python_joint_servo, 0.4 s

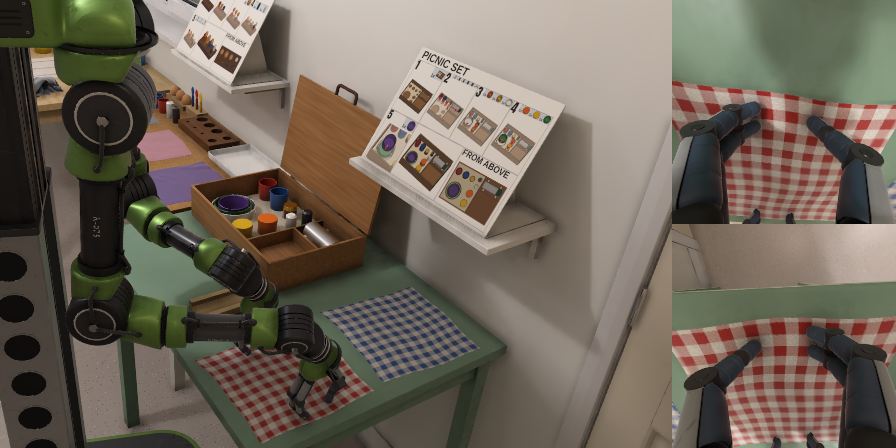R joints 10 -13 102 24 -56 140, 437 -245 18, 0 0 -100, -93 -38 0, 49, tips 0 -34 146, 12 32 146, -12 33 147. L joints -54 -5 94 -39 -80 -101, 352 -32 18, 0 0 -100, 93 37 0, 50, tips 0 34 146, 12 -33 146, -12 -33 147. Torso joints 678. Base. Camera 122 -1214 1027, 27 83 -49, 96 -26 9
right.servo_j([0.173, -0.223, 1.774, 0.425, -0.979, 2.449])
right.gripper.move(0.049)
right.move_thumb(0.000, -0.034, 0.146)
right.move_index(0.012, 0.032, 0.146)
right.move_middle(-0.012, 0.033, 0.147)
left.servo_j([-0.935, -0.088, 1.648, -0.683, -1.398, -1.758])
left.gripper.move(0.050)
left.move_thumb(0.000, 0.034, 0.146)
left.move_index(0.012, -0.033, 0.146)
left.move_middle(-0.012, -0.033, 0.147)
torso.move(0.678)
base.move(0.000, 0.000, 0.000)

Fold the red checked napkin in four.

right.servo_j([0.174, -0.221, 1.763, 0.429, -0.971, 2.443])
right.gripper.move(0.050)
right.move_thumb(0.000, -0.035, 0.146)
right.move_index(0.012, 0.034, 0.147)
left.servo_j([-0.934, -0.088, 1.637, -0.683, -1.391, -1.752])
left.move_thumb(0.000, 0.035, 0.146)
left.move_index(0.012, -0.033, 0.147)
